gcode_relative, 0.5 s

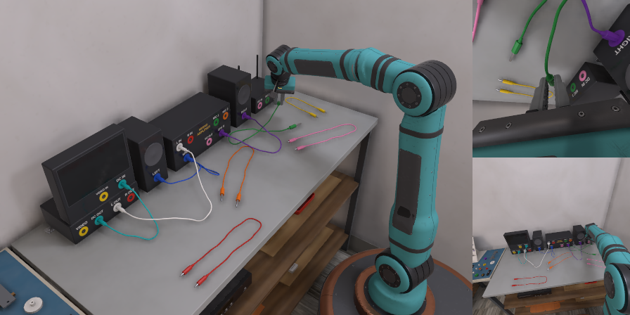R 690 -287 102, 18 -32 -93, 89 46 2, 12. Camera -19 1035 955, 45 -66 -60, -83 -56 -2

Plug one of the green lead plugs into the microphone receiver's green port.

G91 G1 X-4.9 Y-39.2 Z-1.9 A-2.1 B-7.6 C28.1 S0.0
